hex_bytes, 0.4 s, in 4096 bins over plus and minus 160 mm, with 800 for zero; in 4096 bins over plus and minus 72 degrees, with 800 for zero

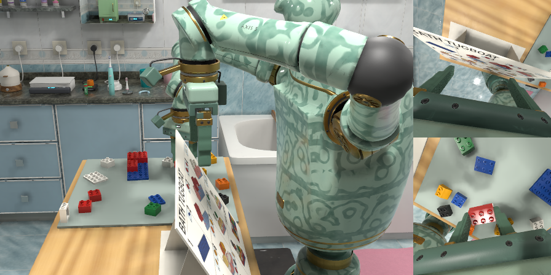R -60 515 1192, 0 100 -1, -81 1 59, 46. L -11 305 773, 1 100 0, -15 0 99, 110. Base. Camera 619, 0 35 94, 100 0 0

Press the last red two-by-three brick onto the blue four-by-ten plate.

737CAE87D7F8803A55AD5800800800800800800000800800800
